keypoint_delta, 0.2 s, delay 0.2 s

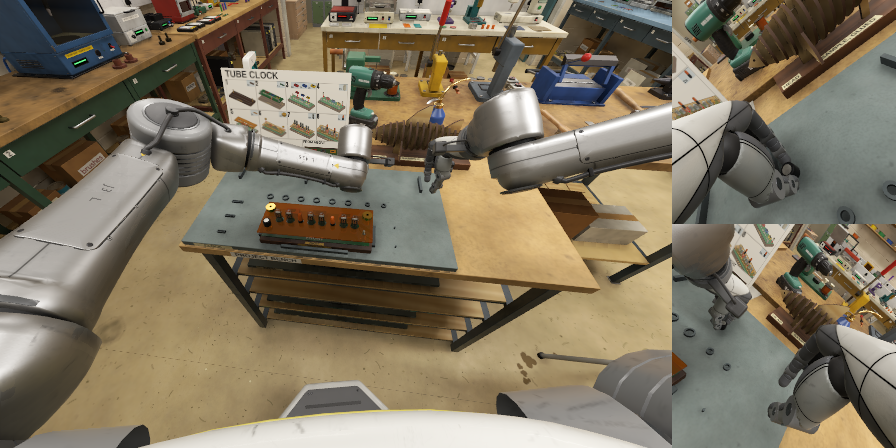R 230 380 451, 0 100 0, -6 0 100, 12, tips 15 31 134, 16 70 135, 7 47 80, -11 44 72. L 71 502 588, 0 100 0, -11 0 -99, 5, tips 16 -34 134, 17 -65 135, 7 -47 75, -11 -44 67. Base. Head -4 50. Camera 550, 0 77 64, 100 0 0

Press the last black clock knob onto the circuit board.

R533482501499501504500500495t500500500i500500500m500499500r500500500 L500446429500500506499500495t502484495i502514495m500500495r500499495 B500500500
